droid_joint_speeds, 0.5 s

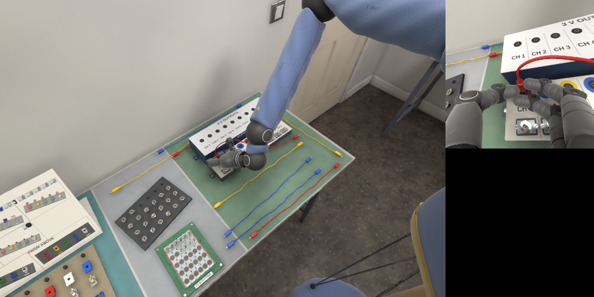R joints 77 59 -130 114 -17 -70 -103, 677 -476 58, 63 -39 -67, -69 -67 -26, 0, tips 0 -12 160, 15 15 162, -15 -1 156. Torso joints 900. Base. Camera 494 119 921, 15 -60 -79, -98 -20 -4

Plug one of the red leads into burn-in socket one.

[-0.11, 0.03, 0.23, 0.01, -0.37, 0.04, 0.16, 1.00, 0.000, 0.000, 0.000, 0.000, 0.000, 0.000, 0.000, 0.000, 0.000, 0.000, 0.000, 0.000, 0.000]
